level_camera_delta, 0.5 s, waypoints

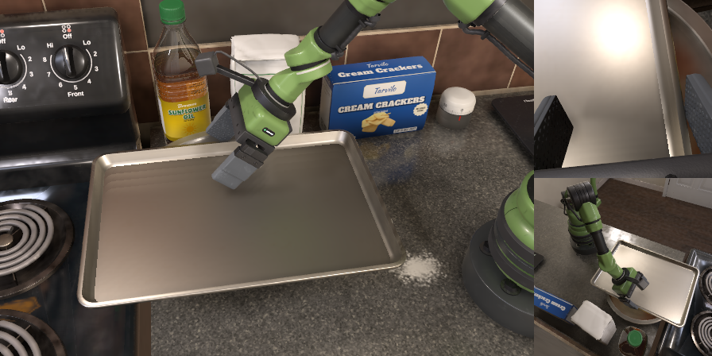R -61 497 587, -64 76 -12, -16 3 99, 94. Camera 621, 0 68 73, 100 0 0

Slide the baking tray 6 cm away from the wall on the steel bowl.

R502500488500500500500
